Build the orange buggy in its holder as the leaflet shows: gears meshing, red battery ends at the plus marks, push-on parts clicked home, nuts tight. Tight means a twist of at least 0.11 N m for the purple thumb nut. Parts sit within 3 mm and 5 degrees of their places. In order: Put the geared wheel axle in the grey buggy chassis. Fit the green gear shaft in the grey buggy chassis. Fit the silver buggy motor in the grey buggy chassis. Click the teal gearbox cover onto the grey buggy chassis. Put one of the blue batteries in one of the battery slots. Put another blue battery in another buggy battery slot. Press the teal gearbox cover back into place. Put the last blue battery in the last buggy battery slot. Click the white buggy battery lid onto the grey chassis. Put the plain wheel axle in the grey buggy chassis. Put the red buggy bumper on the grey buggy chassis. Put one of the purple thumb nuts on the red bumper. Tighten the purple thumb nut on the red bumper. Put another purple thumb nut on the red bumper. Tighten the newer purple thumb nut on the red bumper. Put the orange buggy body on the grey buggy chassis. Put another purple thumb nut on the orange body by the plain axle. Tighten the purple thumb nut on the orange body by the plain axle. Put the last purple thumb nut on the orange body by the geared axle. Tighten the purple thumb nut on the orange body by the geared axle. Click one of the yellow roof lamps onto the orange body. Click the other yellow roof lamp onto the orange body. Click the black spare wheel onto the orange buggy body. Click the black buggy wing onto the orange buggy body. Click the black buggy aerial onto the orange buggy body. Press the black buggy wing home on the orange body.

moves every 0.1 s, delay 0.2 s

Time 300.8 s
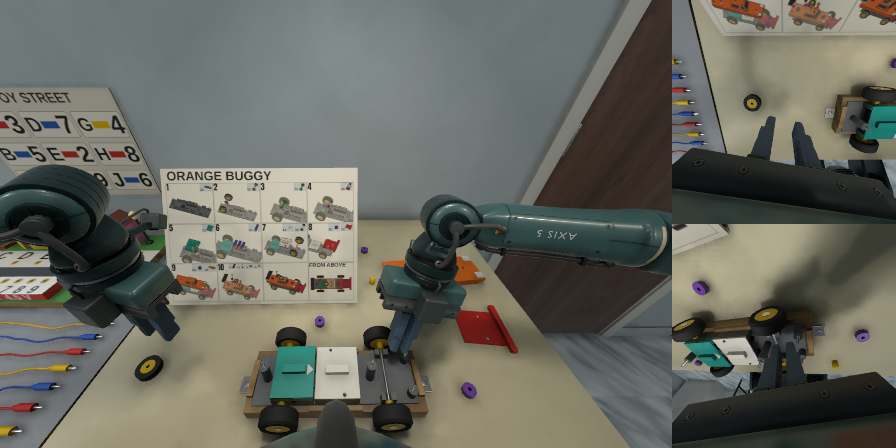C535 R529590296479594472598521500008e612537286 L434581295500600500597500477025e370525256 E500535

R560511519503503493518
R560514518504503493500
R561514518504504492500
R560514518504504492500
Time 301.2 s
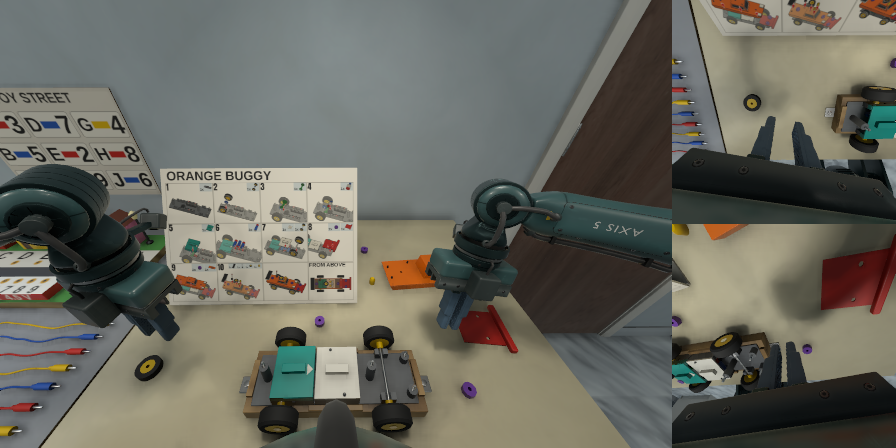C535 R554592304487596477599513496017e623539272 L434581295500600500597500477025e370525256 E500535

R558513517504503493500e510500478
R547511514504502494500
R533507510503502495500
R516504505
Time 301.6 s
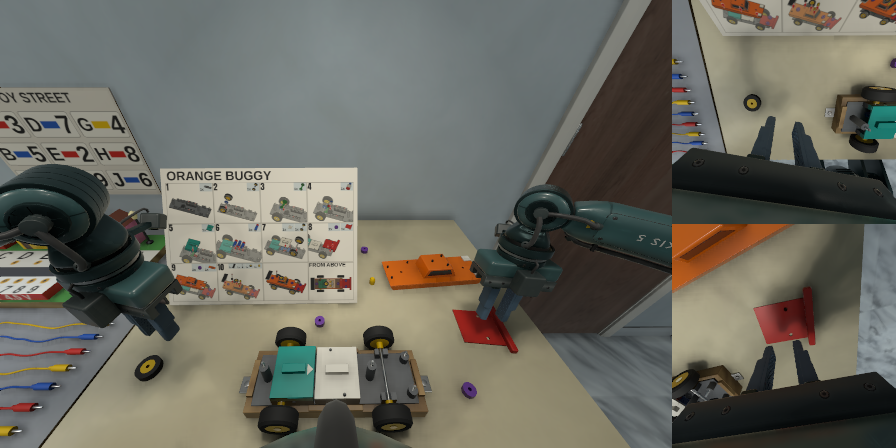C535 R579598311496598482600503491026e628540262 L434581295500600501597500477025e370525256 E500535

hold
hold
R500500500
R500501500
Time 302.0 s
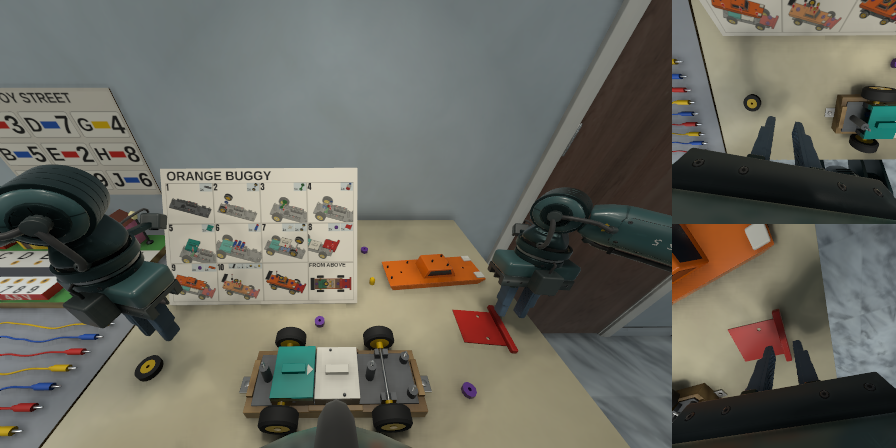C535 R585599313499599484599500490026e628540261 L434581295500600500597500477025e370525256 E500535

R500506499
R499513498
R499517498
R499518497
R499515498
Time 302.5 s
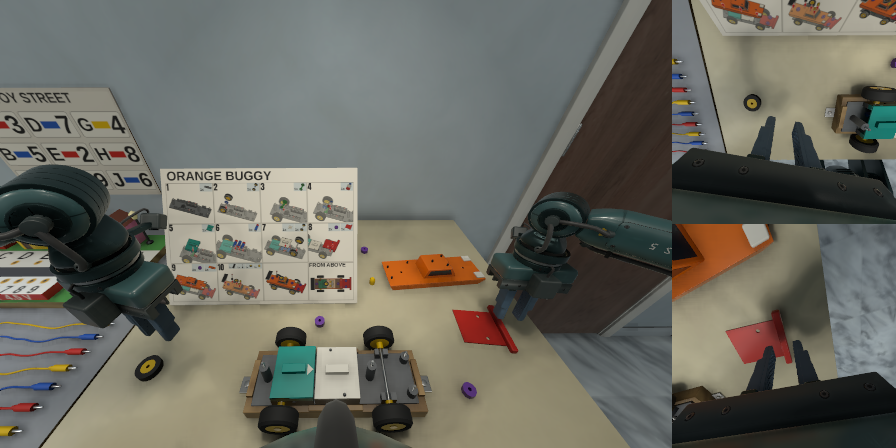C535 R585603313499599484599500490026e628541261 L434581295500600500597500477025e370525256 E500535

R500511498
R500506499
hold
R500501500
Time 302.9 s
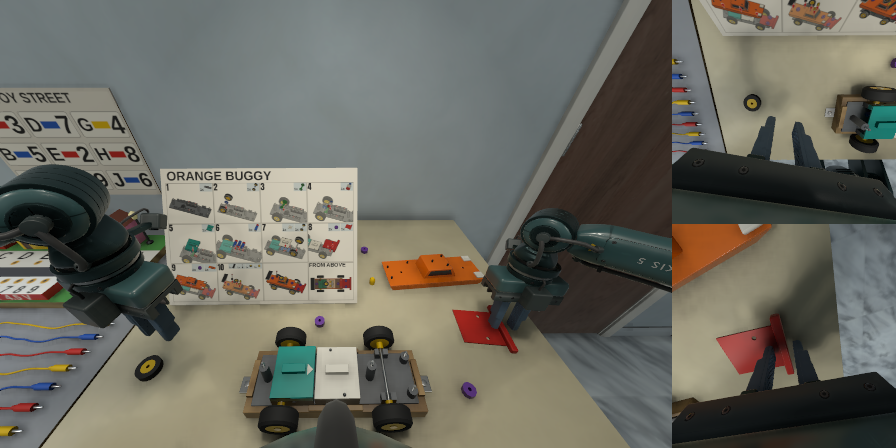C535 R584609312499599484600500490026e628543261 L434581295500600500597500477025e370525256 E500535

R500500500501499500474
R500500500
R500500500500500500500
hold
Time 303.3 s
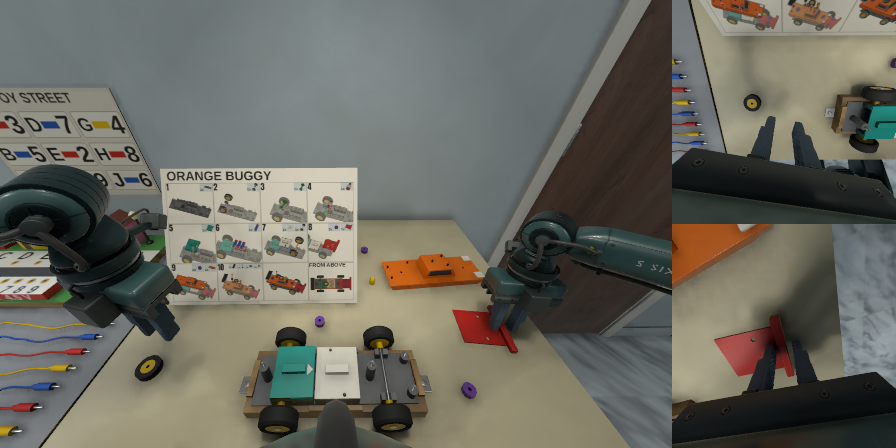C535 R584609312499599485600500491015e629543260 L434581295500600500597500477025e370525256 E500535

hold
hold
R499490499
R495480497
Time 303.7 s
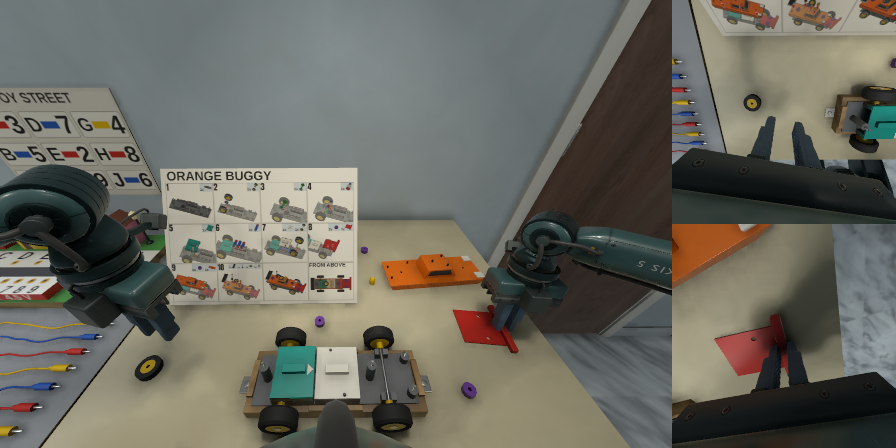C535 R584609312499599485600500491011e629543261 L434581295500600500597500477025e370525256 E500535

R482472491500499500500
R468469484500498500500
R455472477499497500500
R448478473499497500500e489490523
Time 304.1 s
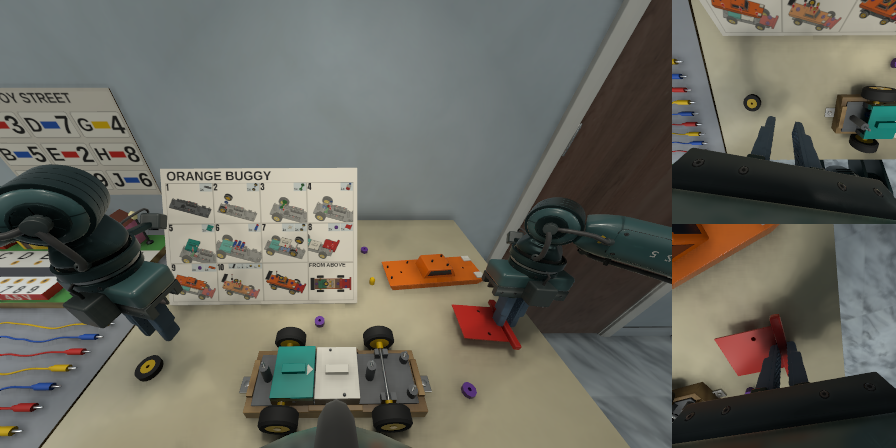C535 R577598308499599485600500492011e628541261 L434581295500600500597500477025e370525256 E500535

R445483472499497500500e485488529
R444486471499496501500e479487534
R444490471499496501500
R448495474499497501500
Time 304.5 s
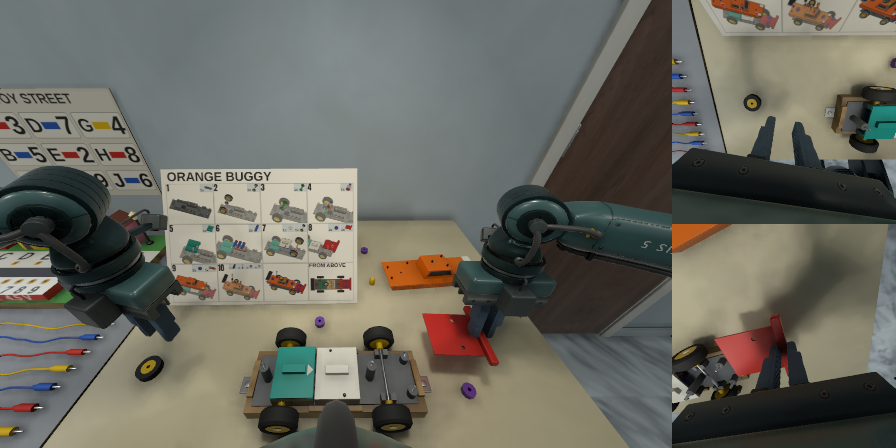C535 R551590295500599485600499498011e622536273 L434581294500600500597500477025e370525256 E500535

R463504481
R480510490
R492508496500500501500
R497503499
